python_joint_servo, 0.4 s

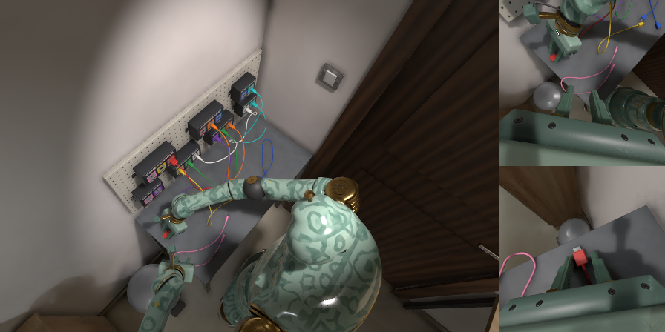R joints 64 -10 -87 36 94 -52 -20, 531 132 816, 14 48 -87, 96 -27 0, 34. L joints 99 69 -114 135 85 -52 24, 371 188 992, 24 -44 -87, -87 -50 1, 30. Torso joints 378. Base. Camera 170 260 2103, 19 -42 -89, -80 -58 11
right.servo_j([1.114, -0.179, -1.511, 0.635, 1.645, -0.904, -0.344])
right.gripper.move(0.034)
left.servo_j([1.726, 1.203, -1.992, 2.357, 1.489, -0.913, 0.417])
left.gripper.move(0.030)
torso.move(0.378)
base.move(0.000, 0.000, 0.000)

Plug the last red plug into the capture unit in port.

right.servo_j([1.109, -0.187, -1.506, 0.614, 1.648, -0.899, -0.363])
right.gripper.move(0.000)
left.servo_j([1.726, 1.203, -1.992, 2.355, 1.490, -0.913, 0.415])
